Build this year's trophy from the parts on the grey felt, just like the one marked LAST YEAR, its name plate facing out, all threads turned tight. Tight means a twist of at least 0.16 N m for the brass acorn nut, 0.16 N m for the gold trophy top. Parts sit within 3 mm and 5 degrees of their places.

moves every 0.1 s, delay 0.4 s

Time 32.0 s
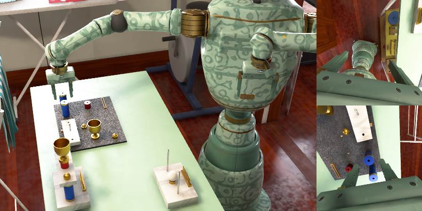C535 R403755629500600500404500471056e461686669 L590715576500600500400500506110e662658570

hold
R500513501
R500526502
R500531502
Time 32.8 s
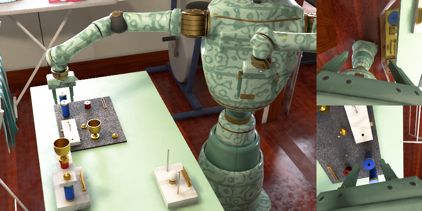C535 R404761629500600500404500471056e461686667 L590715576500600500400500506110e662658570

hold
hold
R500499500500500500460
R500499500500500500460
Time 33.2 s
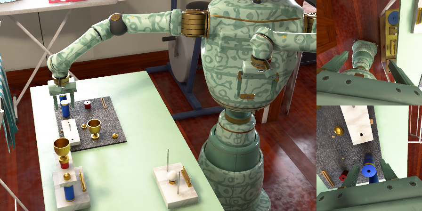C535 R404769629500600500404500471056e460688665 L590715576500600500400500506110e662658570

R500499500500500500460
R500499500500500500490
R501497500500500500490
R501483499499500500490
R505468497
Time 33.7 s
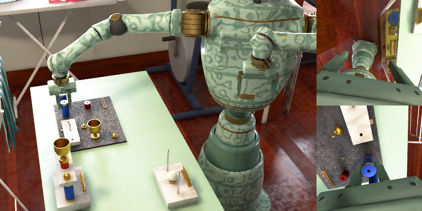C535 R404769629500600500404500471031e460688665 L590715576500600500400500506110e662658570

R519462483
R534464468
R544470457501500499500
R548477453
